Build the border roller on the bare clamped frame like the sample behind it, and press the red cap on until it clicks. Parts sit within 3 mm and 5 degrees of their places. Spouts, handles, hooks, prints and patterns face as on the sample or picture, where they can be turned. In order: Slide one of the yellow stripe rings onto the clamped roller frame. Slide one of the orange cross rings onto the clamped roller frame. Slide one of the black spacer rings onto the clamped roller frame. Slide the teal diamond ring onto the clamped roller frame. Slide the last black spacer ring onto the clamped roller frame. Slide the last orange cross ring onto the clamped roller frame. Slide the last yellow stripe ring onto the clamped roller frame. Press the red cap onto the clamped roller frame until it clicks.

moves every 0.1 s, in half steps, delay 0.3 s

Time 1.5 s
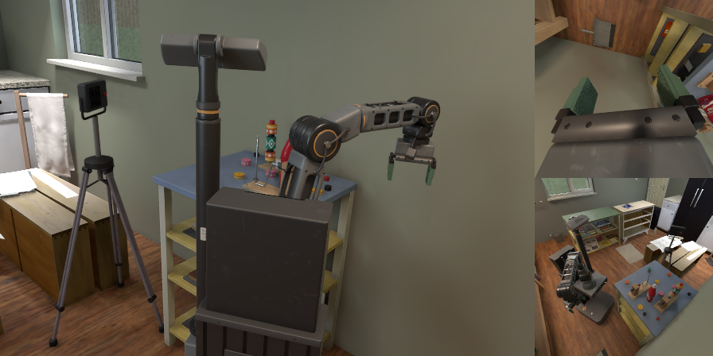C520 R606595523501600500403500524094e532558484

hold
R500496500
R500484500e500484500
R500470500e500468500
R500456500e500458500
R500448500e501458502
R500448500e503458501
R500456500e500458500
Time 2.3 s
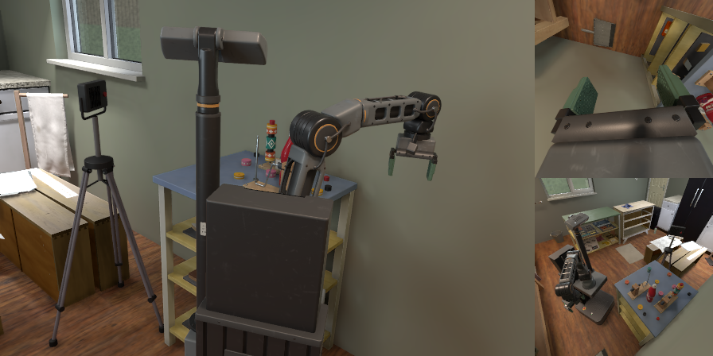C520 R606590523501600500403500524094e532555484

R500460500e500458500
R500460500e500458500
R500458500e500458500
R500458500e500458500
R500460500e500458500
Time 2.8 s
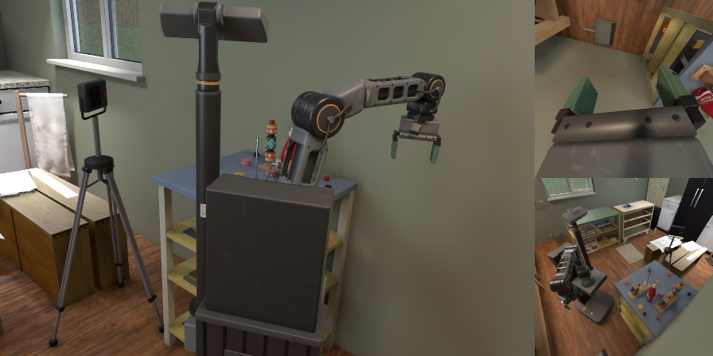C520 R606577523501600500403500524094e532544484

R500460500e500458500
R500466500e499458498
R500480500e497466499
hold
hold
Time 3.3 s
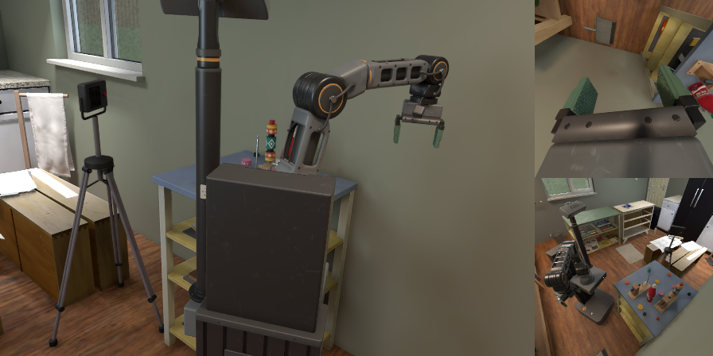C520 R606566523501600500403500524094e532533484

hold
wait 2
B500500501
B500500505
B500500511
B500500519
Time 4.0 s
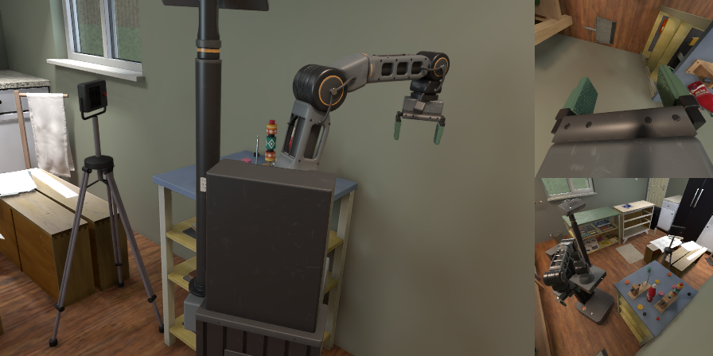C520 R606565523501600500403500524094e532529484

B500500525
R499498503 B500500531
B500500537
B500500543
B500500548
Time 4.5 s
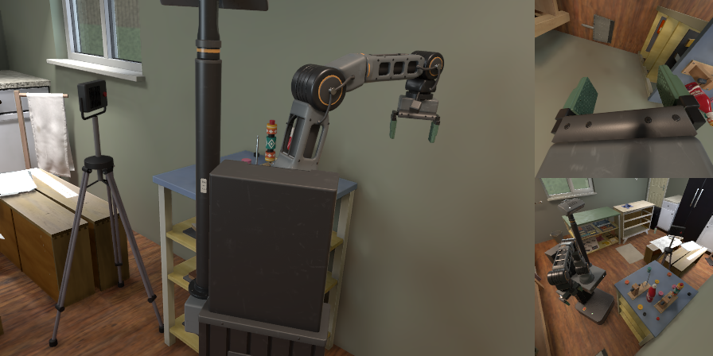C520 R603565527501600500402500520094e531529485

B500500553
B500500558
B500500563
R498500501 B500500567
B500500571
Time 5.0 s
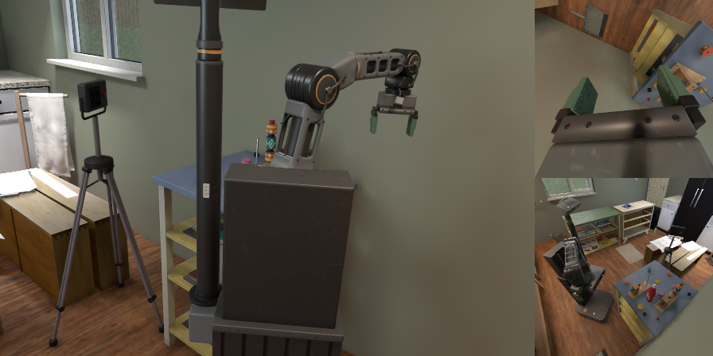C520 R592565540500600501400500504094e527529487

B500500575
B500500578
B500500581
B500500583
B500500585
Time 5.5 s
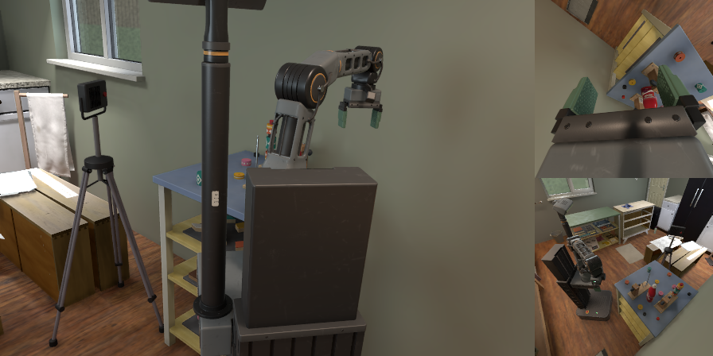C520 R570565557500600501402500479094e521529489

B500500587
B500500588
B500500588
B500500588
B500500588
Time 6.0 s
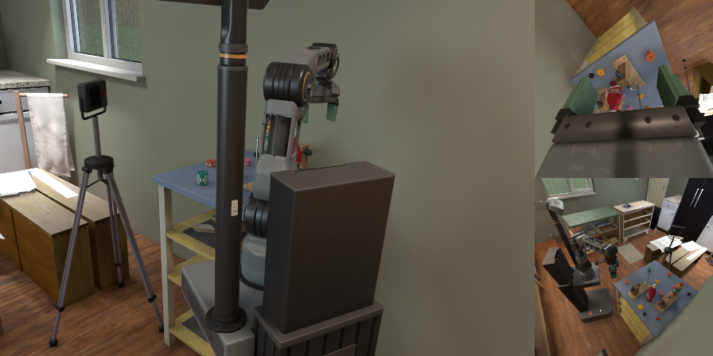C520 R540565569500600501413500450094e513529489

B500500587
B500500585
B500500584
B500500581
B500500578
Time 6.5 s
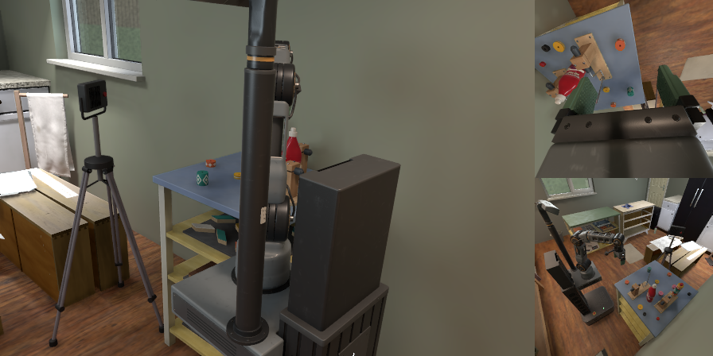C520 R505565571500600501434500425094e505529487

B500500575
B500500572
B500500567
B500500562
B500500557
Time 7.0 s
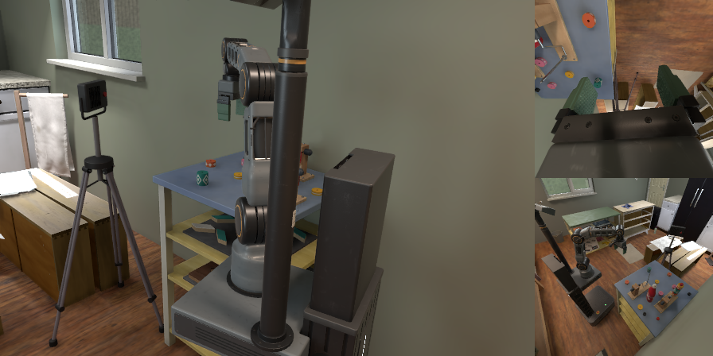C520 R474565563500600501458500409094e499529483

B500500553
B500500547
B500500542
R501500502 B500500536
B500500530
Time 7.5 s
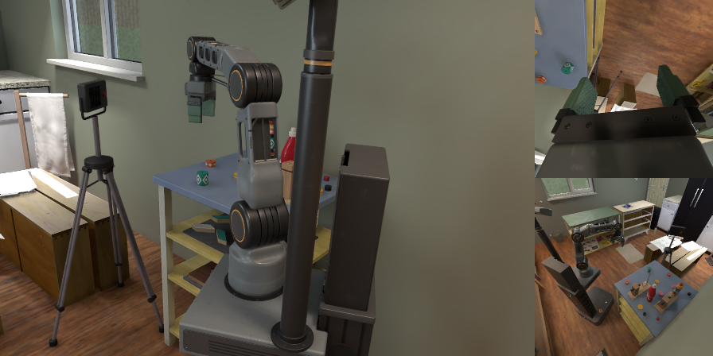C520 R453565551500600501480501402094e495529478

B500500523
B500500517
R503500501 B500500511
B500500505
B504500501
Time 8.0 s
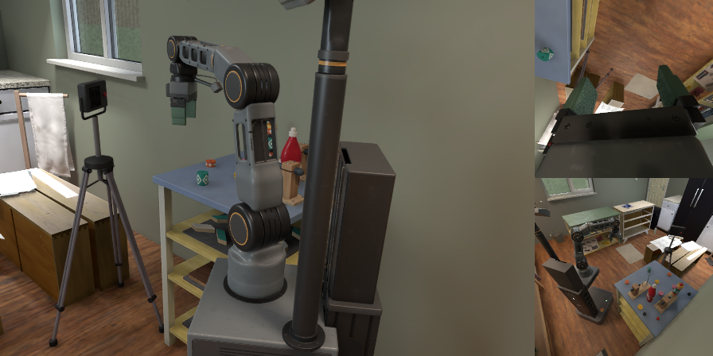C520 R443565542500600501492500400094e493529476

B512500500
B523500500
B532500500
B541500500
B549500500
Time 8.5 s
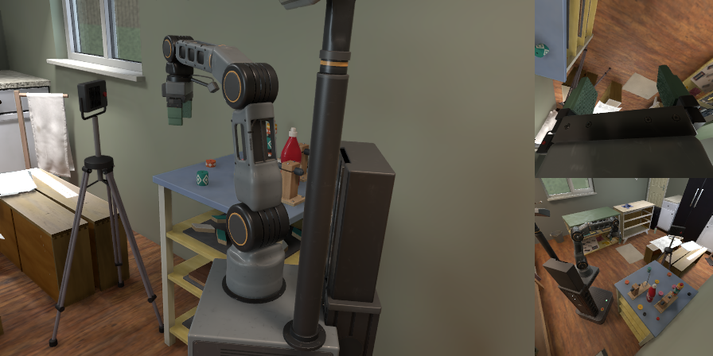C520 R440565541499600501494501400094e491529475

B556500500
B561500500
B566500500
B569500500
B571500500
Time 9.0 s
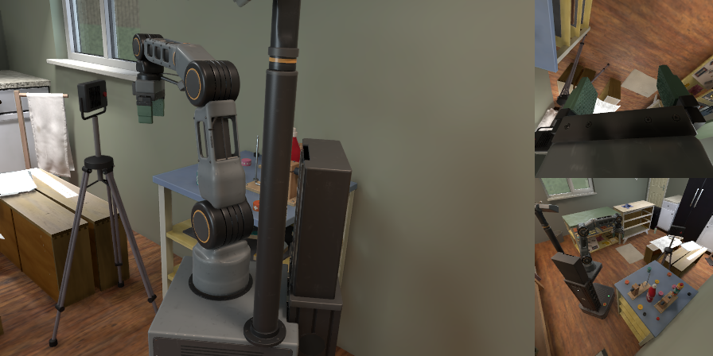C520 R417565542499600501494500400094e469529476

B571500500
B569500500
B567500500
B563500501
B558500501
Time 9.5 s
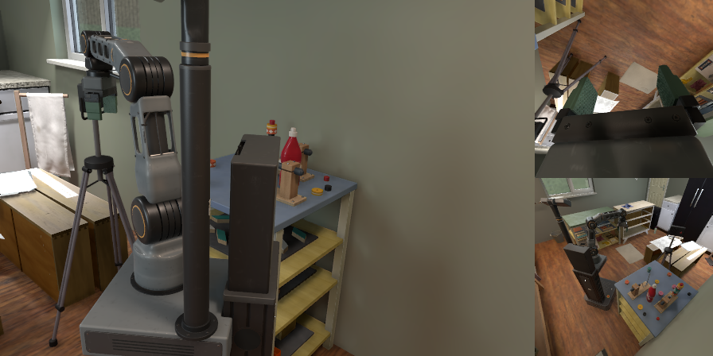C520 R380565544499600501494500400094e432529479

B551500500
B544500500
B535500500
B526500500
B516500500
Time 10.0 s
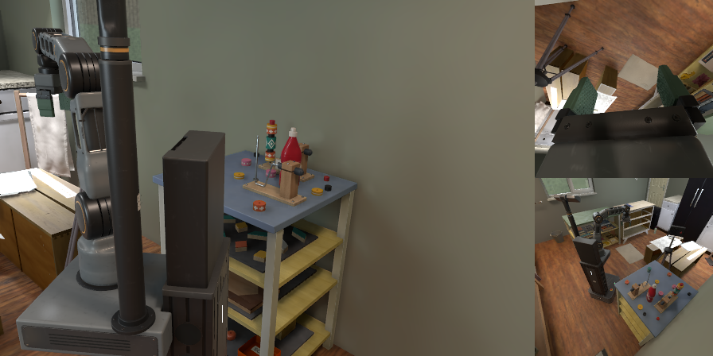C520 R348565546500600500495500400094e400529480

B507500500
B502500498
B503500493
B506500487
B509500481
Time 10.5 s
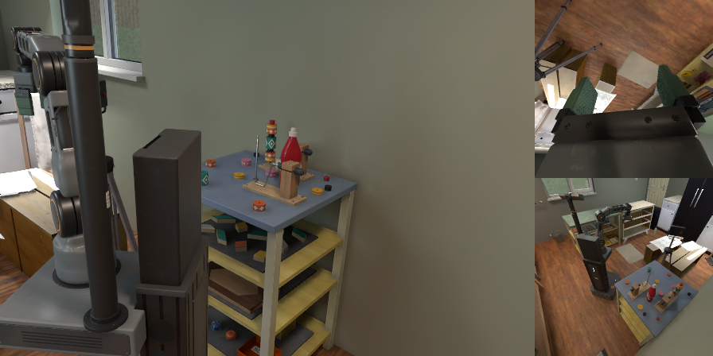C520 R335565547500600500495500400094e388529481

B512500476
B514500471
R498500501 B517499466
B519499461
B522499457
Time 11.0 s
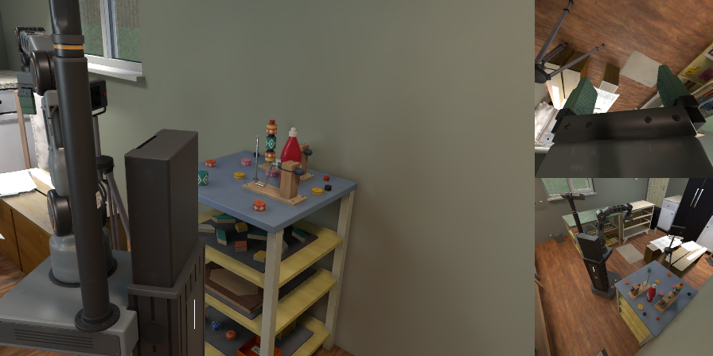C520 R336565551499600501490500401094e385529483

B524499454
B526499448
B528498444
R501500502 B530498440
B532498437
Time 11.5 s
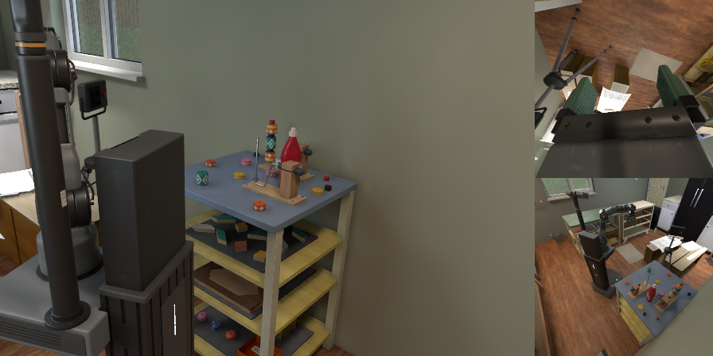C520 R338565562500600501475500403094e376529488

B534498434
B535497430
R500500500 B537497426
B538497424
B540497423
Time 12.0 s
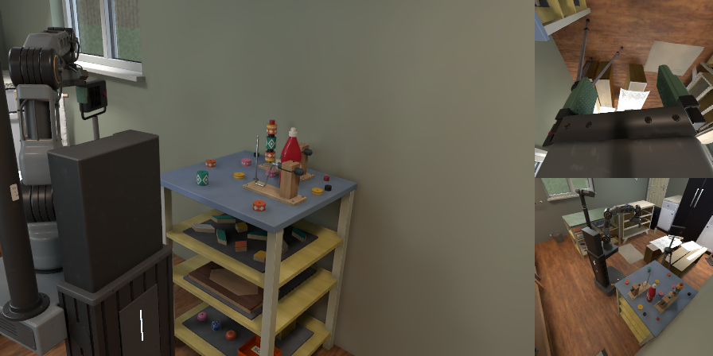C520 R345565579500600501454500411094e365529498

B541497420
B542496418
B542496416
B543496415
B544496415
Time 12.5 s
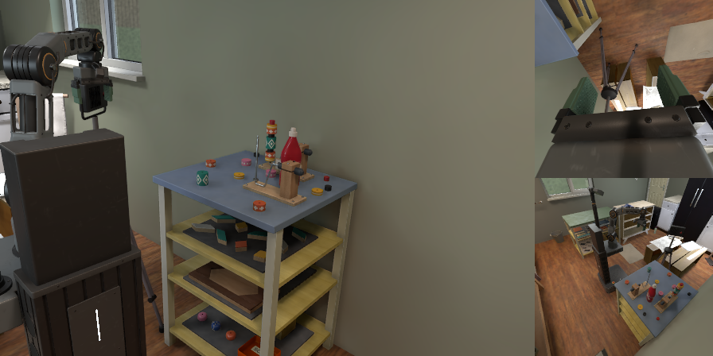C520 R359565597500600501431500428094e355529514

B544496413
B544496413
B544496413
B544496413
B544496413
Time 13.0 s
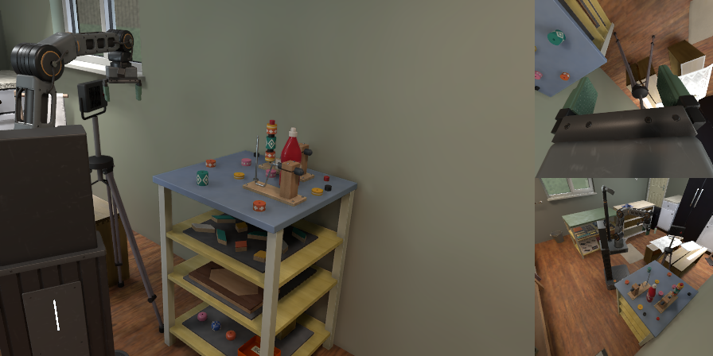C520 R379565612500600501411500454094e349529534

B543496415
R502500499 B543496416
B542496417
B541496419
B540496422
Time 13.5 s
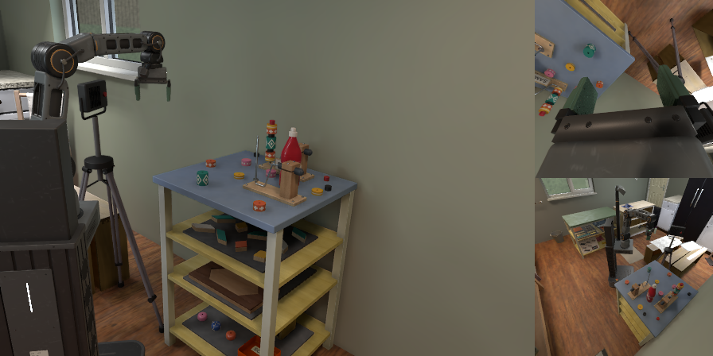C520 R404565620500600501401500485094e350529556

B539496425
B537496427
B536496431
R500500500 B534497436
B532497441
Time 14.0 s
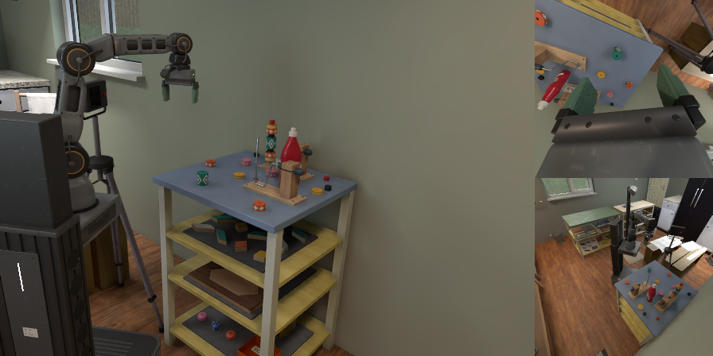C520 R428565619501600500401500515094e357529575

B530497444
B529497448
B527498454
B524498459
B522498462
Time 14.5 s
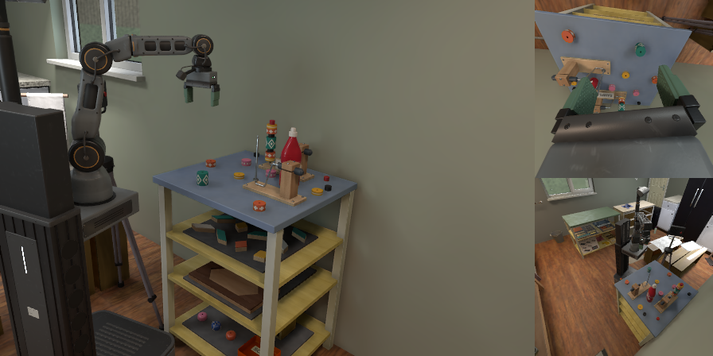C520 R447565613501600500408500540094e367529588

B520498465
B517499471
B515499476
B512499479
R501500502 B510499482
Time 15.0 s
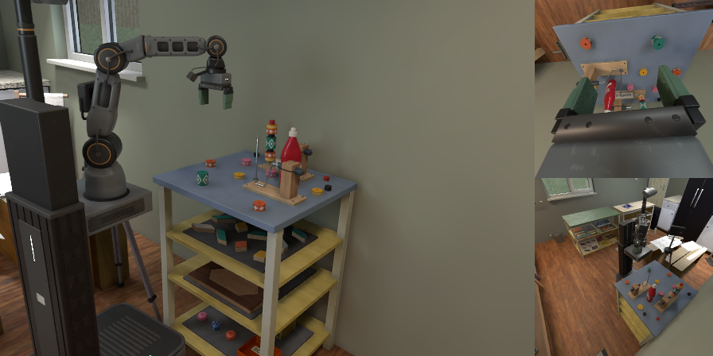C520 R460565606501600500417500556094e377529596

R499500503 B507499487
B505499490
B502499494
hold
hold
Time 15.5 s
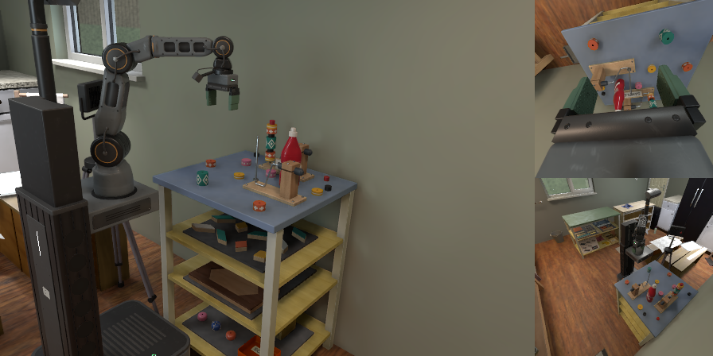C520 R465565604501600500422500562094e381529599

R502514520498498501468 B500500500
R505532541496494505500
R510546557487486510500
R510554561480480514500
R511558566477476516500
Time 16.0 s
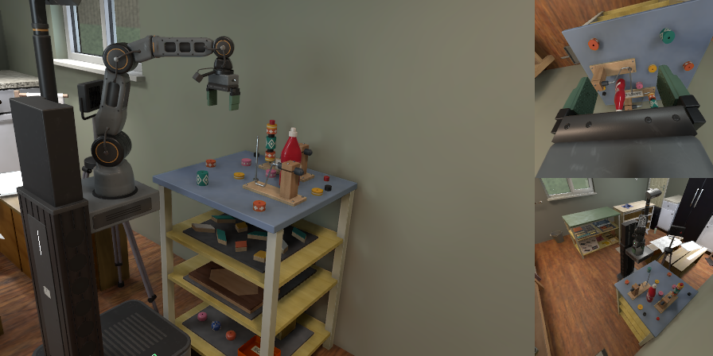C520 R466566605501600500422501562094e382529600

R510558564474474515500
R511558563473474513500
R510558561475474512500
R510558561474474511500
R512558560473474509500
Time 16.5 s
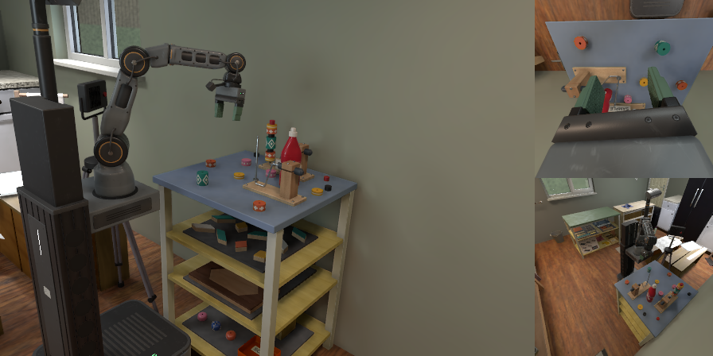C520 R468580621490598481412500547063e392532606

R513560562472474507500
R512562560472474507500
R511562558471474506500
R513564557472474503500
R513566557472474503500
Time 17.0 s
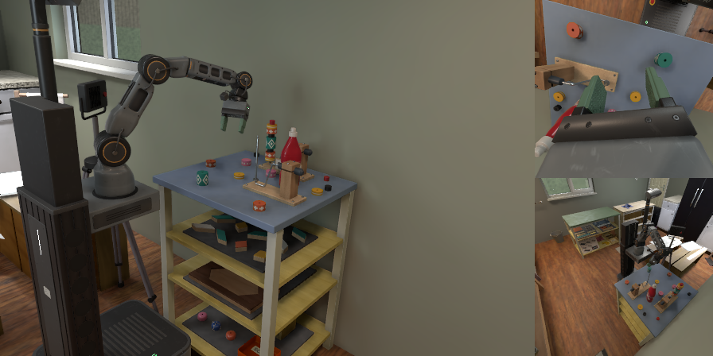C520 R472596637489588455403500525062e404539619

R512566556473474502500
R511568554472474500500
R511570549471474498500
R510574545470474497500
R511576538474474495500
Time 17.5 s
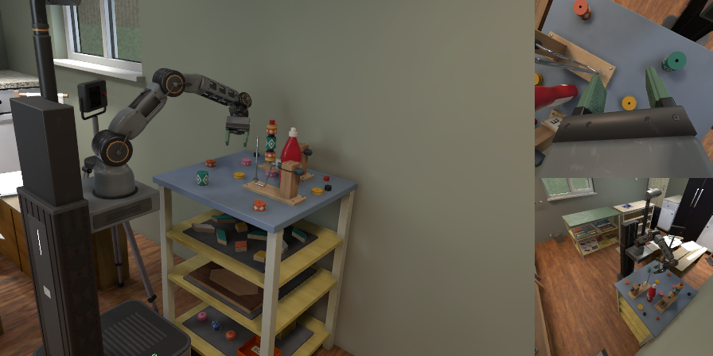C520 R475613653499573431400500501062e413552635

R509576527481480495500
R507568517489488497500
R505550509495496499500
R503532505
R502518503
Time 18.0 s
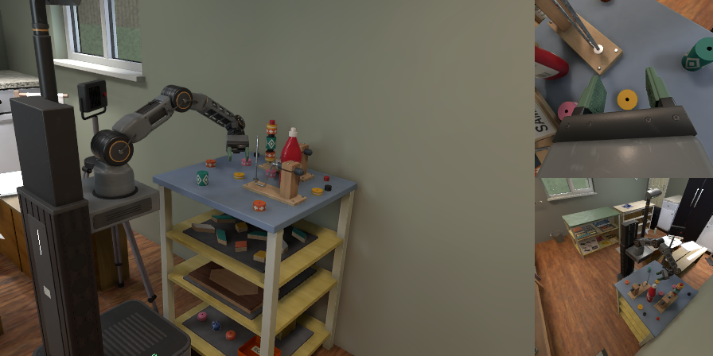C520 R478632664517554418402500479062e416569649

R501508502
hold
hold
R498516501
R498532501
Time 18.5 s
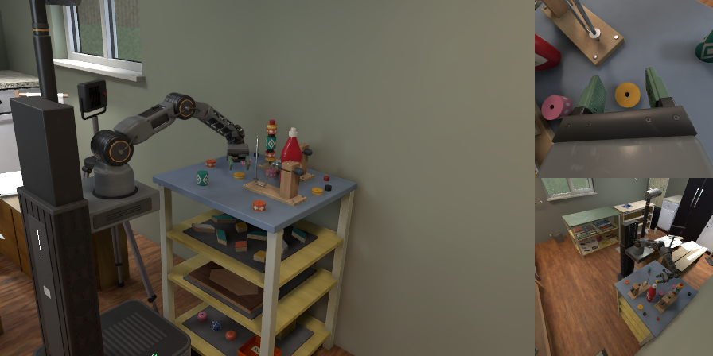C520 R479641665519551416403500478062e418576652

R501538502
R501532502
R500518500
hold
R500500500
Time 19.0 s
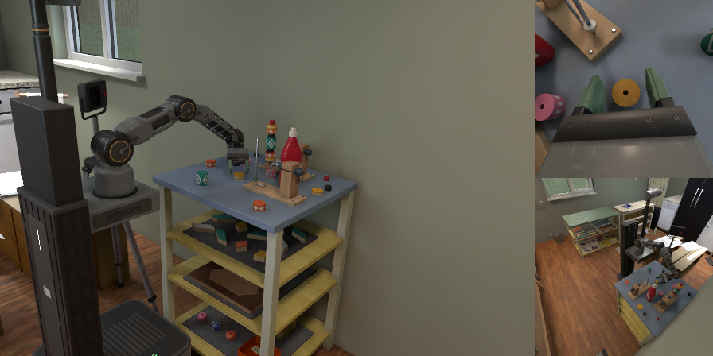C520 R478646666519552416403500478062e419579653

R500500500
R500500500500500500474
hold
hold
hold
hold
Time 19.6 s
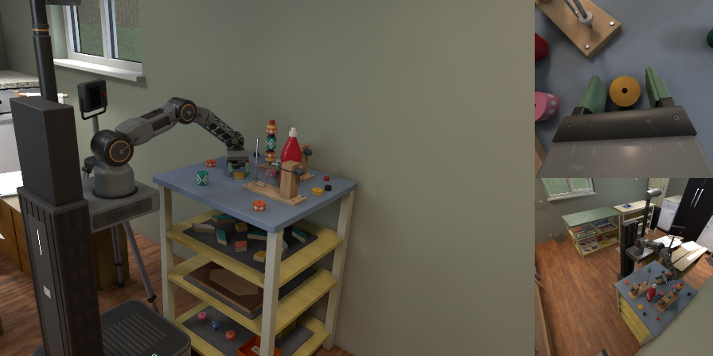C520 R478648666519552417403500478062e419580653

hold
hold
hold
R500496500
R500476500
R501448497500498500500
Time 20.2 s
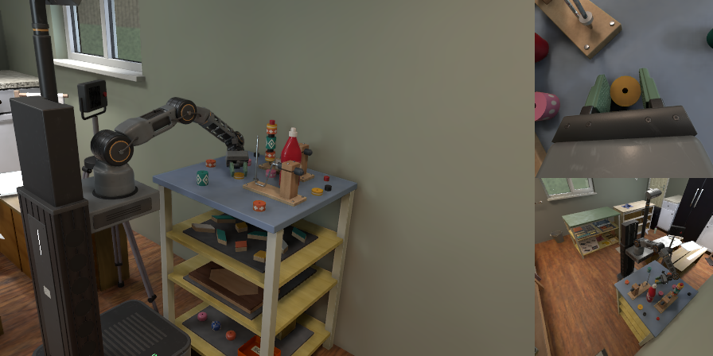C520 R478648666519552417403500478045e419580653

R507418491
R511398484500498500500
R516390476500496500500
R519390470
R524392465498496501500
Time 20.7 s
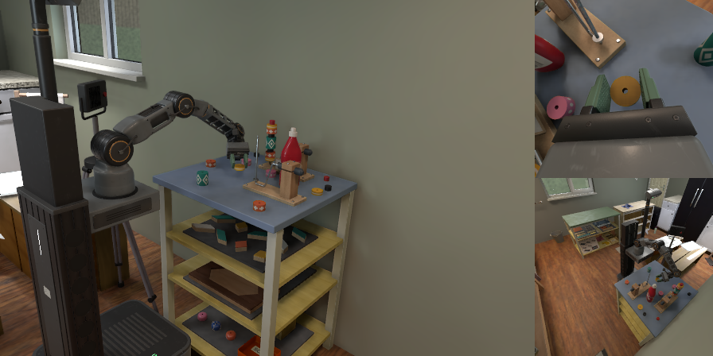C520 R479635665520552417403500476045e418574651

R527396463498496501500
R530402459500496500500
R531410458500496500500
R530424457499496498500
R530438459499496498500
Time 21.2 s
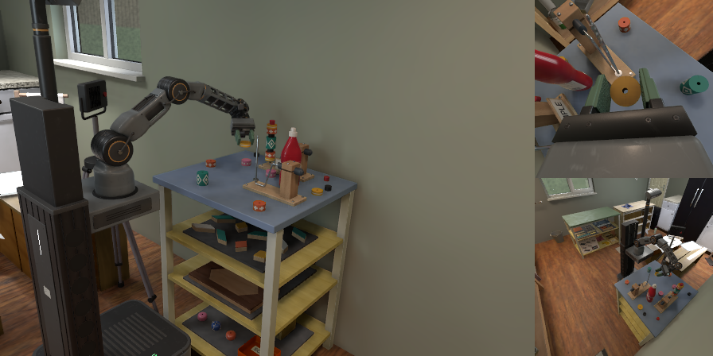C520 R485607656523552418404500473045e414559642

R529452462500496500500
R527464463
R525480467500498500500
R522490471
R516500476
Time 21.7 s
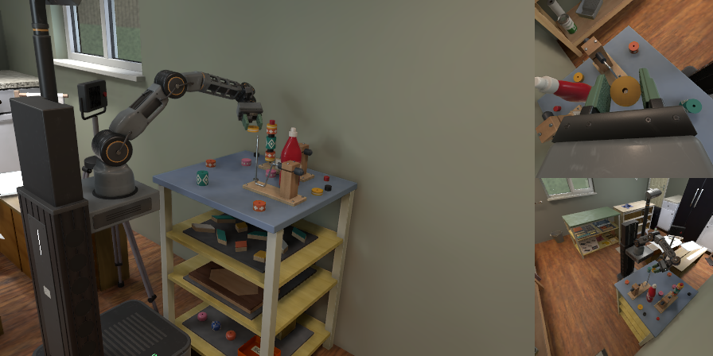C520 R493589645526552419405500470045e414553634

R512508481
R507512491
R502514499
R500512500
R500510500
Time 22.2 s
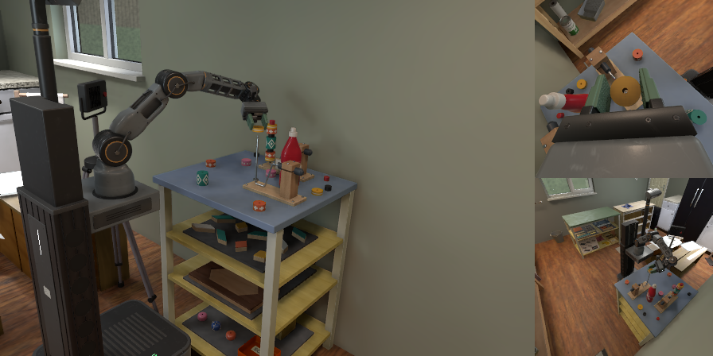C520 R498589638526552419405500469045e415552631

hold
hold
hold
hold
R500504500
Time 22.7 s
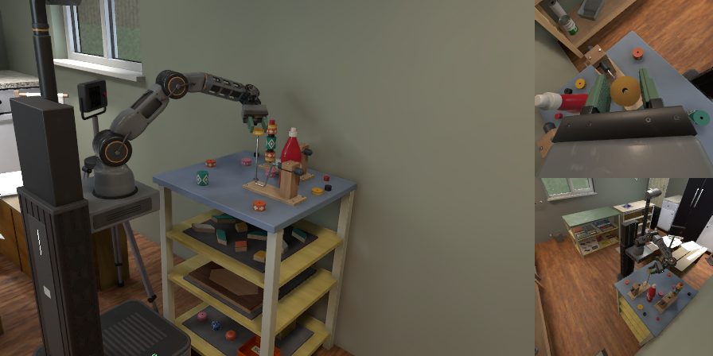C520 R498591638526552419405500469045e416552631

R500508500
R500510500
R500510500
R499510498
R499510498
R500510500
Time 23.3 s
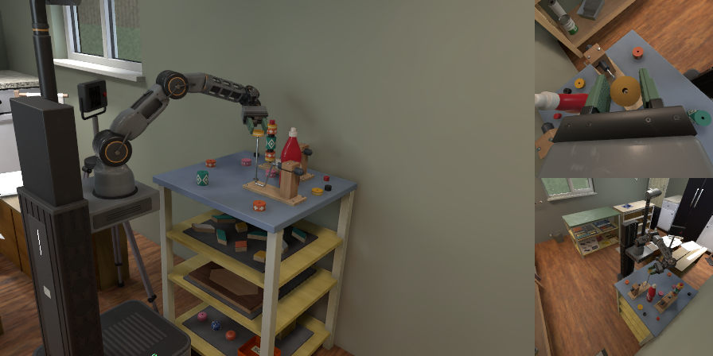C520 R498593638527552419405500469045e416552631

R500512500
R500512500
R500510500
R500510500
R500510500
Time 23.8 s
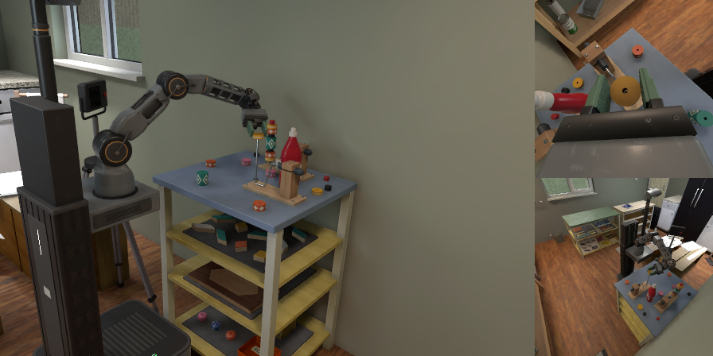C520 R498596638526552419405500469045e416553632

hold
hold
hold
R500518500
R501536502
R501554502
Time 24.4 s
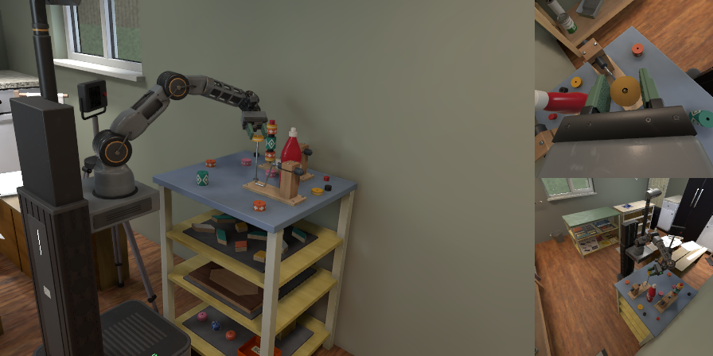C520 R498598638526552419405500469045e417553632

R500562500
R499566498
R500566500
R500566500
R500566500
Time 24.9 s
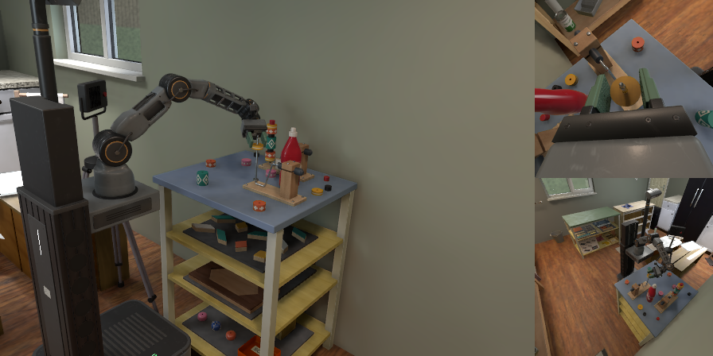C520 R498608638526552419405500469045e418556633

R500566500
R500566500
R498560501
R498552501
R500540500
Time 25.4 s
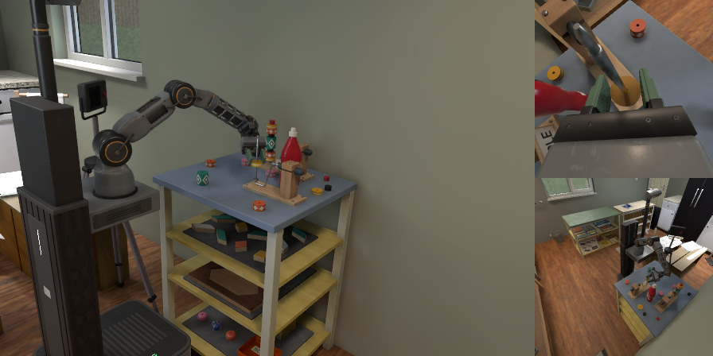C520 R498625638526552419405500469045e422562636

R500526500
R500512500
hold
hold
hold
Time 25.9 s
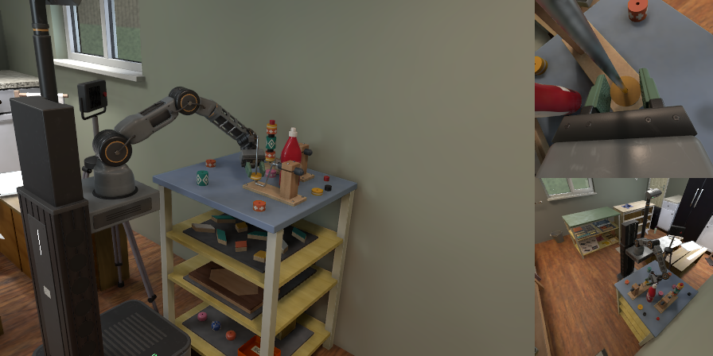C520 R498638638526552419405500469045e425568638

R499500498500500500517
hold
hold
hold
hold
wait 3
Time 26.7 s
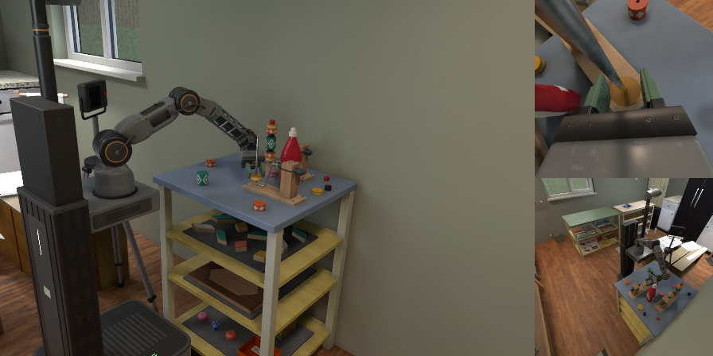C520 R498638638527552419405500469052e425568638

R497492511
R491480528
R478470550500498500500
R463468571500496500500
R445476581500492500500
R434490581500490500500
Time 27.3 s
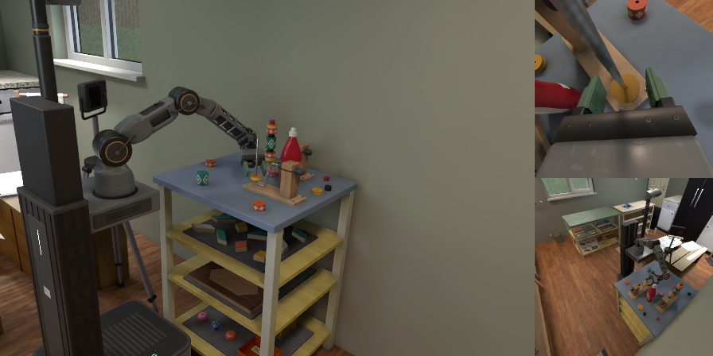C520 R497637641526552419405500469062e424568639

R427502578500488500500
R425510577500486500500
R424514575500486500500
R423514573500486500500
R423516573500486500500
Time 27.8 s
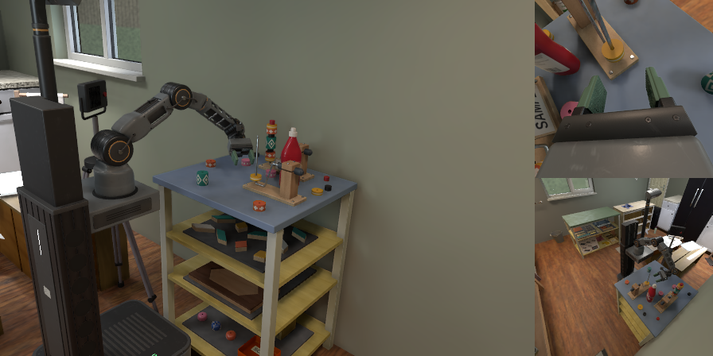C520 R482632661533552421408500462062e415565647

R424516575500486500500
R425514577500488500500
R426512576500488500500
R434512569500490500500
R447510556500494500500
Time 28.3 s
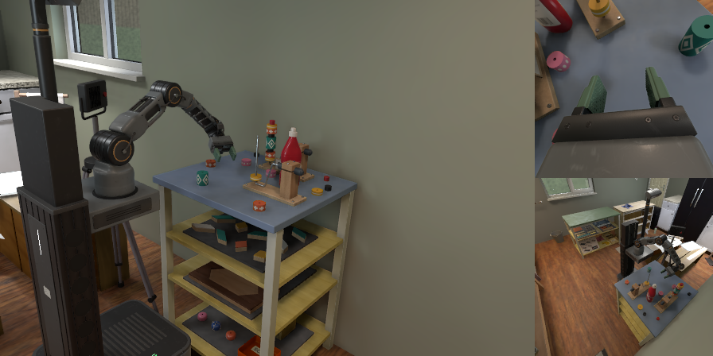C520 R462636681543551426414500450062e403565656

R462510541
R477510528
R488508514
R495504508
R498502504
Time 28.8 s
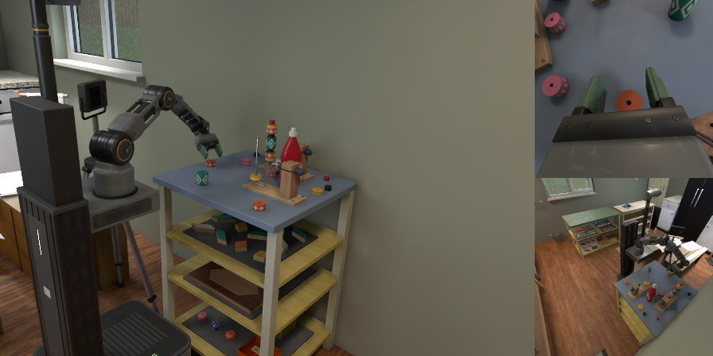C520 R446639698548551429417500444062e395572665

hold
hold
hold
R500514500
R500526500
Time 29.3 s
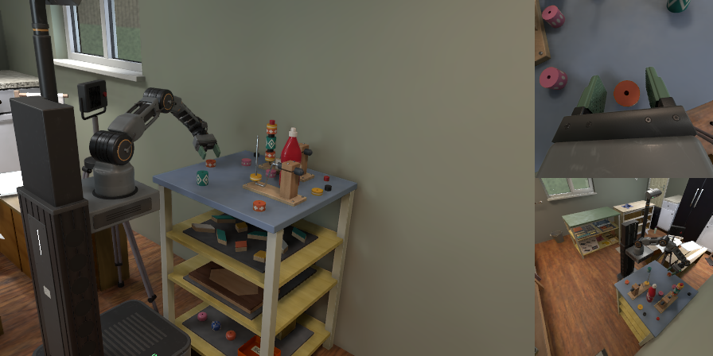C520 R444640700548551429417500444062e394574666

R500532500
R500528500
R500516500
hold
hold
